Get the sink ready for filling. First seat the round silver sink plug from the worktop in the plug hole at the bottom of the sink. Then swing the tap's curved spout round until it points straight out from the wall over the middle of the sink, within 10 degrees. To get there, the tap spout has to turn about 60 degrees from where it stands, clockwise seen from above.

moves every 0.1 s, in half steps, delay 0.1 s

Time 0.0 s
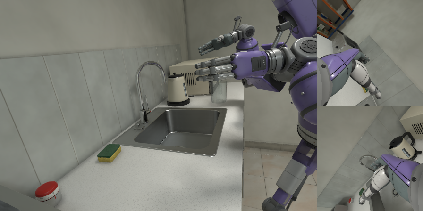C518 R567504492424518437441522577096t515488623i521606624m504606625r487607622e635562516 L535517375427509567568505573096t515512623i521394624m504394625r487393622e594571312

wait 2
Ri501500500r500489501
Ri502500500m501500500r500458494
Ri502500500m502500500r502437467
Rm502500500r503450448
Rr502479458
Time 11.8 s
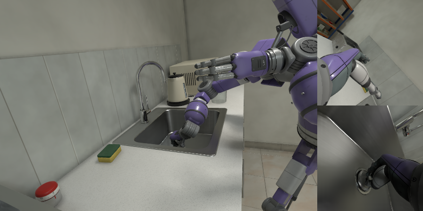C518 R510639475513592537427484566012t515533624i524560625m507562626r490543555e563564494 L535517375427509567568505573096t515512623i521394624m504394625r487393622e594571312

R503520501t503516495i499492497m499490495
Rt504518494i499491497
Rt504519493i498490496m500488494
hold
R501516504t503515495i499493497m500491496
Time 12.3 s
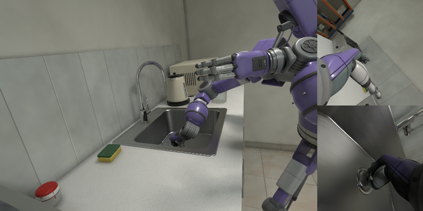C518 R510640474513592537427484567012t513535623i524559625m506564626r490543555e563565493 L535517375427509567568505573096t515512623i521394624m504394625r487393622e595571312

R501510504t501505499i500497499m499496499
R501504504t500499500i500501500m499500500
R501500504t500498500i500501500m500501500
R501494504t500497500i500502500m500502500
R501480502500500500500t500497500i500502500m500502500
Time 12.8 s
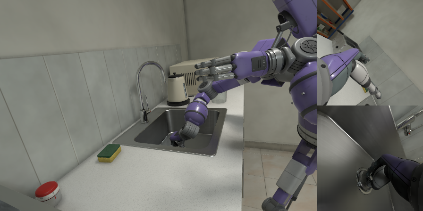C518 R510640474513592537427484567014t513534623i524561625m505565626r490543555e563565494 L535517375427509567568505573096t515512623i521394624m504394625r487393622e594571312

R501462502498500501500t500494500i500507500m500505500r500499502
R500432500497500503500t501489501i499513500m501510500r500499505
R500404500495500504500t502484501i500516500m501514499r500497506
R501390504493500503500t502485500i500514500m501512499r500498506
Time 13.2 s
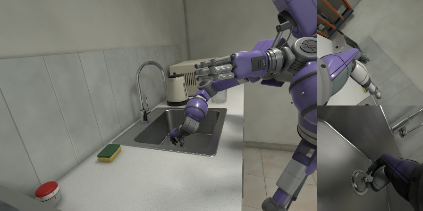C518 R510632475512593536427484567028t513527624i524569625m506571626r490542557e564561497 L535517375427509567568506573096t515512623i521394624m504394625r487393622e594571312

R505388507493498503500t501490500r500499505
R508388510491498505500r500500504
R511388517489498506500
R516392524487498505500
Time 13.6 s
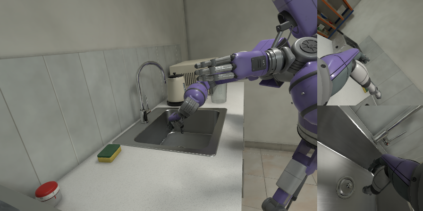C518 R511609476509595531427485567055t515512624i524582625m507582625r490540564e568550505 L535517375427509567568505573096t515512623i521394624m504394625r487393622e594571312

R521390533488498507500r500500501
R526394539486498508500
R530398544484498508500
R533400552482498509500
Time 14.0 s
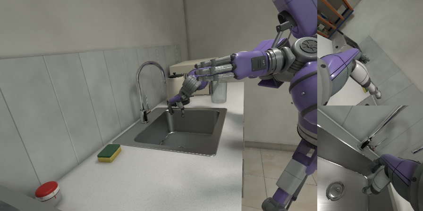C518 R515587481503598522426488567056t515511624i524582625m507583625r490540566e579538514 L535517375427509567568505573096t515512623i521394624m504394625r487393622e594571312

R535404553482498509500e600452537
R537404557481496512500e604464527
R537408557481496512500
R537406559481498512500
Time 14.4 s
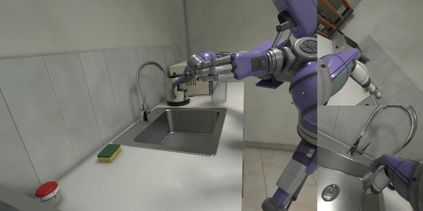C518 R521566492496600509426491566056t515511624i524582625m507583625r490540566e599528521 L535517375427509567568505573096t515512623i521394624m504394625r487393622e594571312

R537404559482498509500
R537406557482496509500e570502503
R537406557482496509500e556510502
R537408557481498512500e540510500
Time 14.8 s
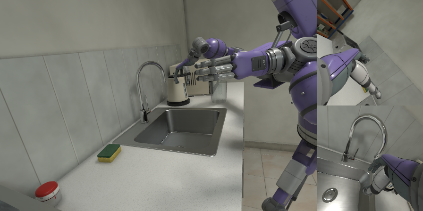C518 R529546503488599495425494566056t515511624i524582625m507583625r490540566e617525523 L535517375427509567568506573096t515512623i521394624m504394625r487393622e594571312

R537406557481498512500e525506499
R532406556481498512500e508502499
R519408555482496509500e487496501
R481418552484496508500e453488501
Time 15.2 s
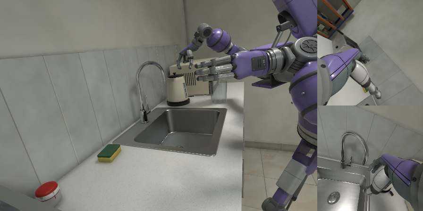C518 R536527514480596481424497565056t515511624i524582625m507583625r490540566e623527523 L535517375427509567568506573096t515512623i521394624m504394625r487393622e594571312

R444432545486498509500e418488499
R410456532488500507500
R395474521493500505500
R400488512497500503500e365518472
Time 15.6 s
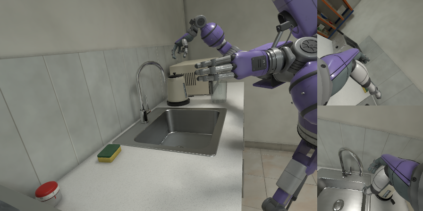C518 R527512523475592470422499563056t515511624i524582625m507583625r490540566e608524522 L535517375427509567568506573096t515512623i521394624m504394625r487393622e594571312

R416496510497500503500e347542453
R424498508497500503500t500502500i500498500m500498500
R429508499498502501500t500505500i500495500m500495500
R437520492501502502500t500505500i500495500e469502482
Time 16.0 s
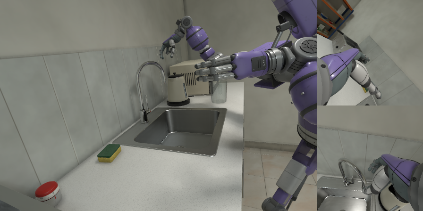C518 R509510526473590466421500562055t515512624i524582625m507582625r490540566e579530514 L535517375427509567568505573096t515512623i521394624m504394625r487393622e594571312

R455536489501502502500t500505500i500495500m500495500e511508511
R473542487t500504500i500495500m500495500
R485540484t500504500
R490534485i500499500m500499500
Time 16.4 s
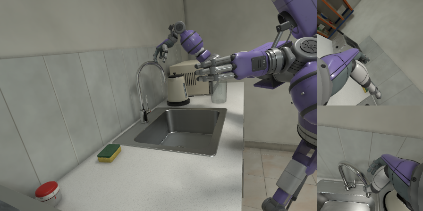C518 R500517524473590466422500562043t515518624i524576625m507576625r490540566e578531513 L535517375427509567568505573096t515512623i521394624m504394625r487393622e594571312

R494520489t500499500i500499500m500499500
Rt500503500i500498500m500498500
Rt501509499i499495500m500495499r500501498
Rt500501500i499500500m500499500r500501500
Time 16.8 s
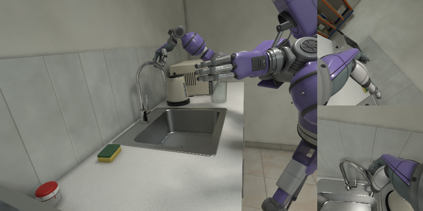C518 R498521521473590466422500563039t515519624i524573625m506573625r490540566e585530517 L535517375427509567568506573096t515512623i521394624m504394625r487393622e594571312

Rt500505499i500497499m500497499r500500499
Rt500510498i500494499m500494499r500500497
Rt501516496i500491498m499492498r500500497
Rr500500497
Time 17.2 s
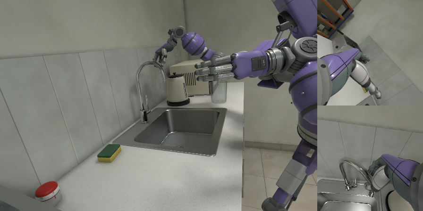C518 R498521521472590466422500563027t515527623i524570625m506569624r490541564e585530517 L535517375427509567568505573096t515512623i521394624m504394625r487393622e594571312

R500500500t501508498i499493499m500496499r500500497
Rt501508498
Rr500500497
Rt501510498i499492499m500497500r500501497
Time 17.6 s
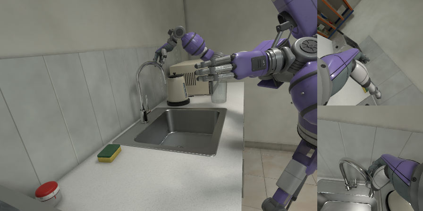C518 R498521521472590466422500563019t516532623i523567625m506564623r490541560e585529517 L535517375427509567568505573096t515512623i521394624m504394625r487393622e594571312

Ri499492498
Ri499491498m500496499r500501498
Rt500511497i499490498m500495499r500501498
hold
Rt501513496i499489497m500495498r500501499
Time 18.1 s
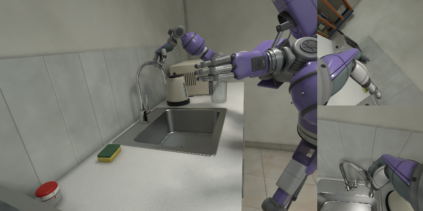C518 R498521521472590466422500563018t516532623i523567626m506563624r490542556e585530517 L535517375427509567568505573096t515512623i521394624m504394625r487393622e594571312

Ri499490497
R501500497500502500500e515490505
R505498492500506500500e543458511
R511500479500512500500e566438516
R520500458500522500500e560444511
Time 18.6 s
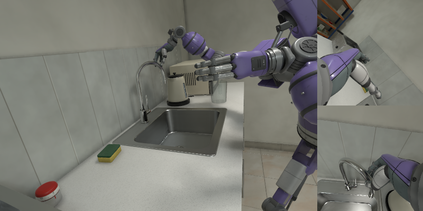C518 R499521521472590466423500564018t516532623i524567625m507563624r490543555e589527518 L535517375427509567568506573096t515512623i521394624m504394625r487393622e594571312

R526500445500530500500
R522500440500534500500
R519500437500534500500
R514500435500536500500
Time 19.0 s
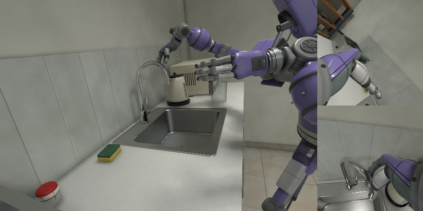C518 R503521512466590473438500578018t516531623i523567625m507562624r490543555e598518520 L535517375427509567568506573096t515512623i521394624m504394625r487393622e594571312

R509500433500536500500
R504500432498536501500t499514495m499496499
R500500432498534501500
R493500432500534500500
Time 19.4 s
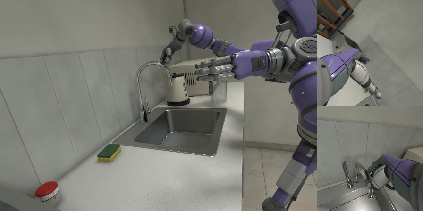C518 R505521499460590483460500592018t517531623i523567625m506562623r490543555e595511517 L535517375427509567568506573096t515512623i521394624m504394625r487393622e594571312

R489500431500534500500
R484500435500534500500t497514496m500497499
R483500444498528501500
R484500459498520501500
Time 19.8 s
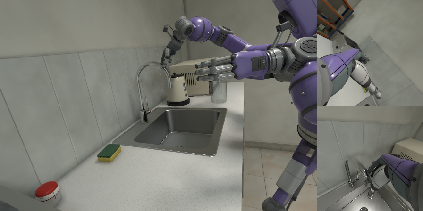C518 R504521486457590494485500599018t518531623i523567625m506561624r490543555e589493506 L535517375427509567568505573096t515512623i521394624m504394625r487393622e594571312

R491500476500512500500t497508498i500493499m500499500
R496500491500504500500t499501500i500499500m500499500
R499498498t500499500i500501500m500501500
Rt500498500m500502500
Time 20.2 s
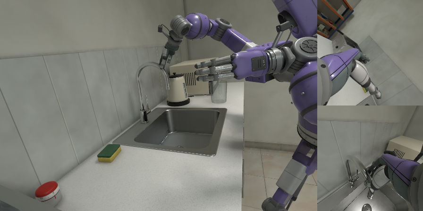C518 R502521480456590499496500600019t518531624i523568626m506562624r490543555e585486498 L535517375427509567568505573096t515512623i521394624m504394625r487393622e594571312

Ri500501500m500503500
R500500500t500498500i500502500m500503500
Rt499492500i500507500m500509501r500499503
Rt498486500i500513499m500514501r500499505
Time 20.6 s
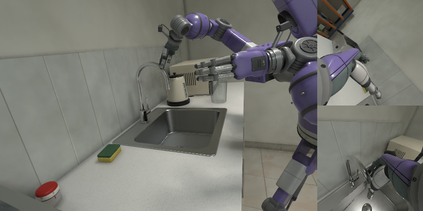C518 R502521480456590498496500600024t518529624i523570626m506564624r490543555e585487498 L535517375427509567568505573096t515512623i521394624m504394625r487393622e594571312

Rt498485500m500515501r500499505
Ri500506499r500499506
Rt499495500i501501500m501505500r500499505
Rr500499504
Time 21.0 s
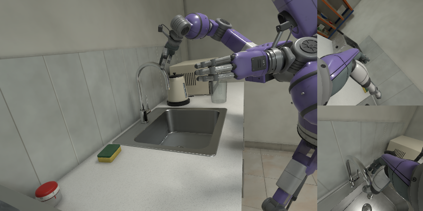C518 R502521480456590498496500600053t516513624i523583625m506580625r490542562e585487498 L535517375427509567568505573096t515512623i521394624m504394625r487393622e594571312

R502494499
R508482499
R517464500t500496500i500504500m500504500
R528442500t500491500i500509500m500509500
